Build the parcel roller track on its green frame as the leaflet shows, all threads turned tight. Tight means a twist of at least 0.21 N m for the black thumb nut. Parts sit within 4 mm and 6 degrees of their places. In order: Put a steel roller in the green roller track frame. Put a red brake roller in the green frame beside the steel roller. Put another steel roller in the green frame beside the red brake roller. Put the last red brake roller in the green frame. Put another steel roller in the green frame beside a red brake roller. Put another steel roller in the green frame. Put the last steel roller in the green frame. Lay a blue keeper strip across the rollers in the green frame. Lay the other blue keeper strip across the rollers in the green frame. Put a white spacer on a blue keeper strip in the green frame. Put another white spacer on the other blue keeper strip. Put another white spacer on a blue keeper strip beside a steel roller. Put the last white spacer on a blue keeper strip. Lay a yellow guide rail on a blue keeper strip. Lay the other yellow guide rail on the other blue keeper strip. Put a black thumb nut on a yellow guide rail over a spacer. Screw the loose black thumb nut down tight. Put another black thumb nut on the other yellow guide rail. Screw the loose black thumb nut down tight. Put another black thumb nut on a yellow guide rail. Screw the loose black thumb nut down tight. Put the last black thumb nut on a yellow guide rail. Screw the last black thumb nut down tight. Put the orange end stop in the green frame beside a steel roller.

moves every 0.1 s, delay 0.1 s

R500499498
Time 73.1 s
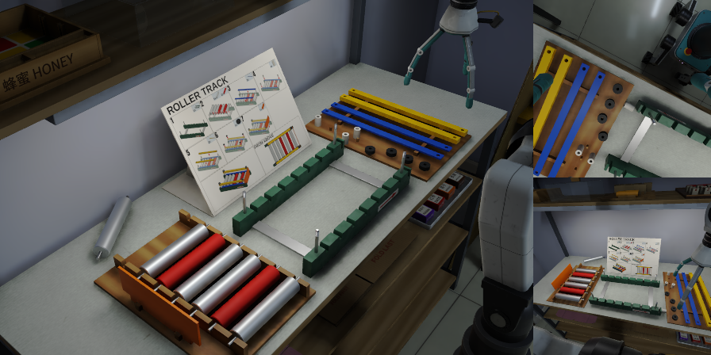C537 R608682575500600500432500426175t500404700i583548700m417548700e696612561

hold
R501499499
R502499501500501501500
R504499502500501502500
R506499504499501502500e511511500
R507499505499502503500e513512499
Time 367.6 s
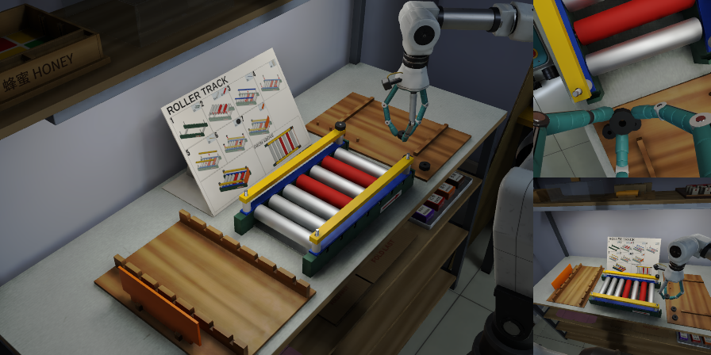C537 R586717574500600500491500600024t500482698i516509699m484509699e673651587

R501487471499436500500e496497500
R501488473499441500500e498496500
R502491477499448500500
R502497480500457500500
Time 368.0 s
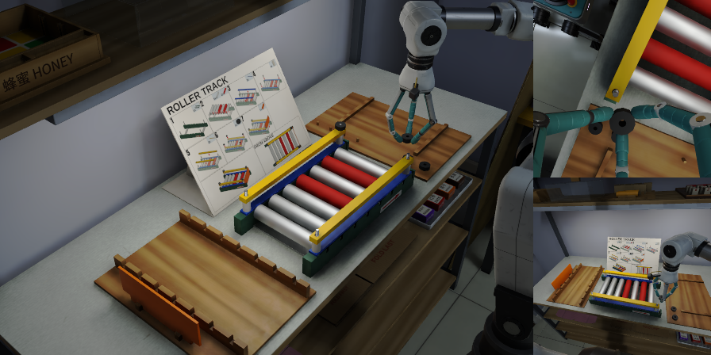C537 R586713564500600500426500567024t500482698i516509699m484509699e671650587

R501504485500468500500t500508498i487494495
R501512490500481500500
R501513495500490500500
hold
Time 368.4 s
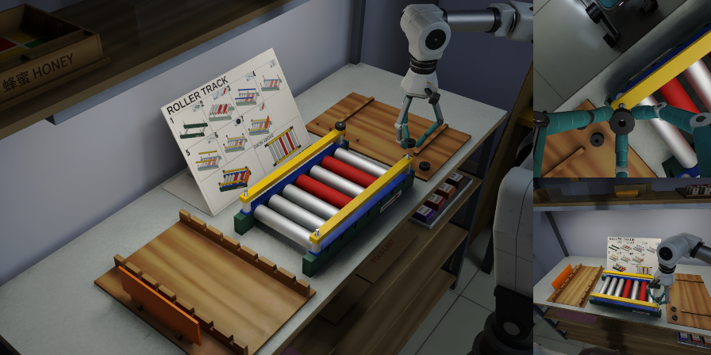C537 R586714559500600500405500530024t500482699i515509699m484509699e670650587

R500503499500499500500
hold
hold
R500501498500494500500
R499503497501481500500
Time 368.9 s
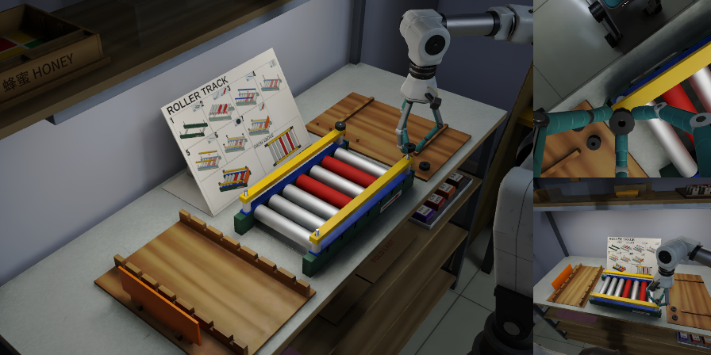C537 R587717559500600499404500527024t500482699i515509699m483509699e670651587

R499505497501471500500
R500505497501474500500
R500506498500484500500e503502501
R500506498e504501500
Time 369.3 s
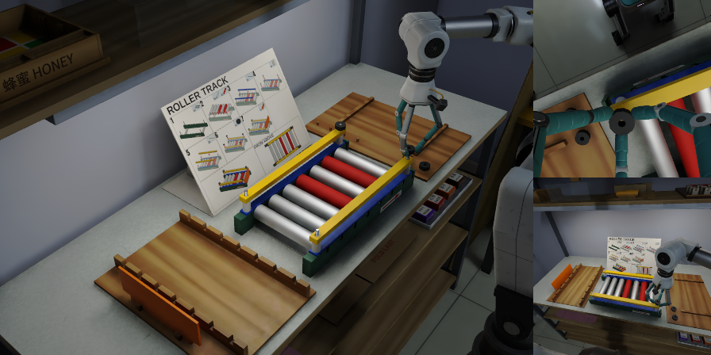C537 R586718559500600500400500503024t500482699i515509699m483509699e670652588

R500506498
R500506498i489494496m515493495
R500506499
R500505498
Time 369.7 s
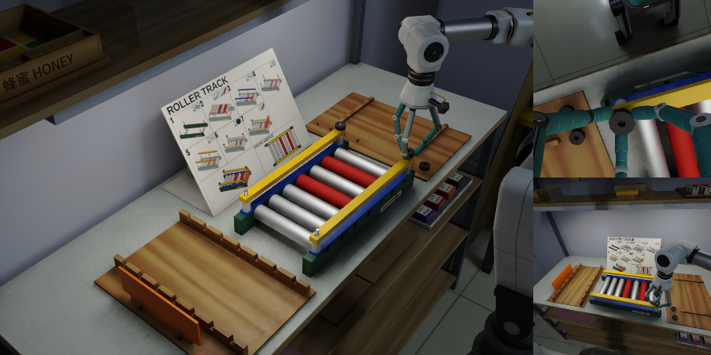C537 R586721559500600500400500497024t500482699i515509698m483508699e670652588

R500498498
hold
hold
hold
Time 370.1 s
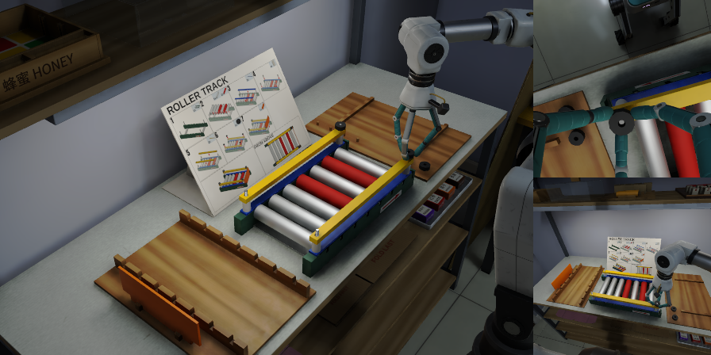C537 R586721559500600500400500497023t500482699i515509698m483508699e670652588

hold
hold
R500499498500523500500
R500499498500547500500
R500499498500565500500e503499500
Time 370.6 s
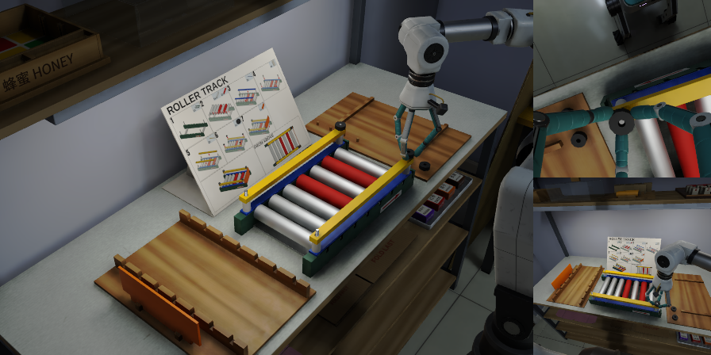C537 R586721559500600500400500509023t500482699i516508698m484509699e670653588

R500499498500570499500
R500499498500572500500
R500499498500572500500
R500499498500573500500
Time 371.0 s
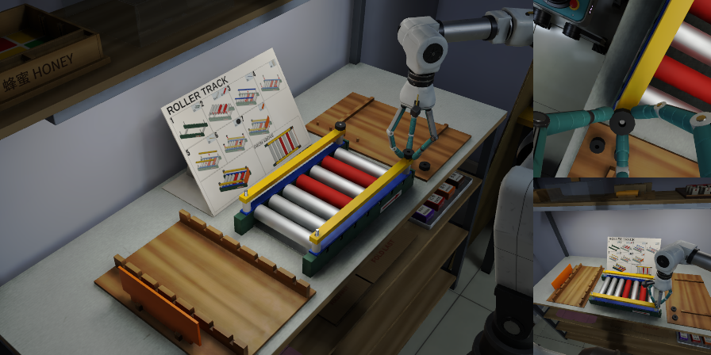C537 R586721559500600500438500578023t500482699i516509698m484510699e669652588

R500499498500572500500
R500499498500573500500i487495496m514490494
R500499498500572500500
R500499498500573500500
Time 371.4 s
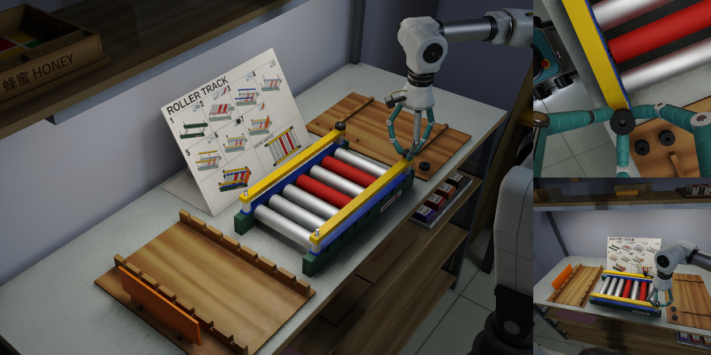C537 R586721559500600500517500599024t500483699i517509698m485510699e669653588

R500499498500572500500
R501499498500573500500
R501499498500572500500
R501499498500573500500t500507498i486496496m513490495
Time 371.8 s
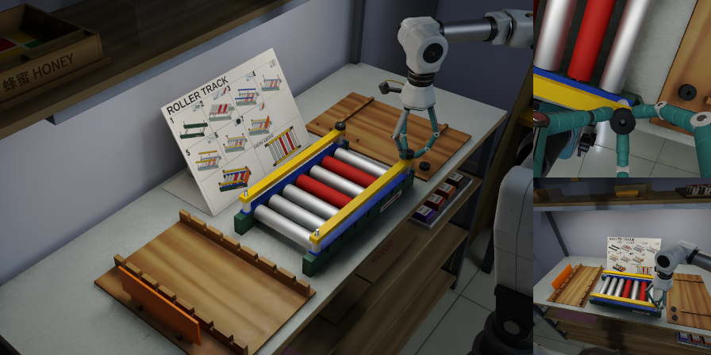C537 R586721559500600499585500553024t500482699i517509699m485510699e670653588

R500499498500572500500
R500499497500573500500
R500499497500572500500
R500499497500573500500
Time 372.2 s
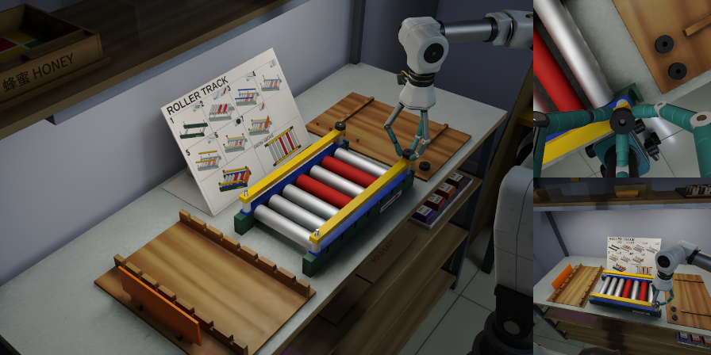C537 R586721559500600500596500473024t500482699i517509699m485509699e670654588

R500499497500572500500
R500499497500572500500i486498496m513490495
R500499497500572500500
R500499498500573500500
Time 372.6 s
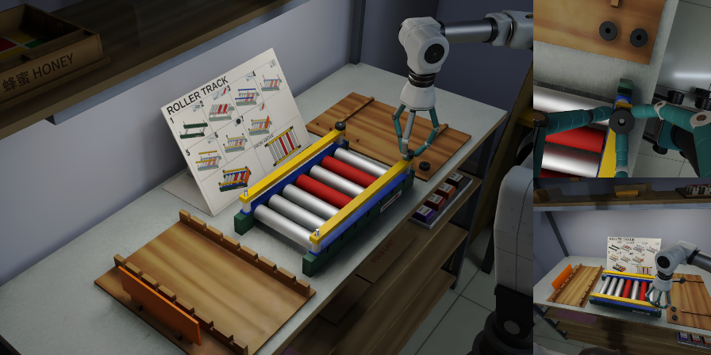C537 R586722559499600500544500410024t500481699i517508698m485508699e670654588

R500499498500573500500
R500499498500573500500
R500499498500572500500
R500499498500572500500
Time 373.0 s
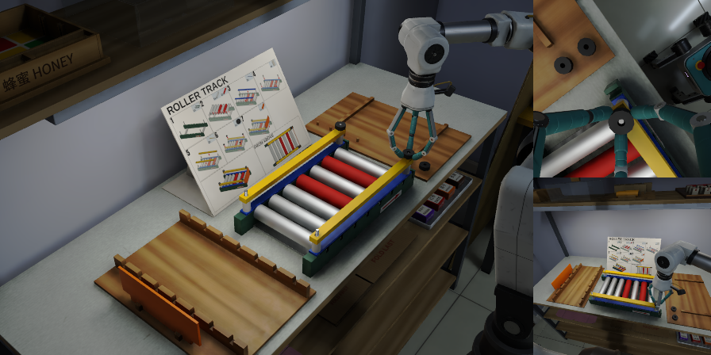C537 R586722559500600500462500407024t500481699i516509698m484508699e670655588

R500499498500569500500t500507499i490499498m511493496
R500499498500549500500t500505499i493500499m510495497
R500499498500527500500
Rt500506498i492498498m512494495e508476495
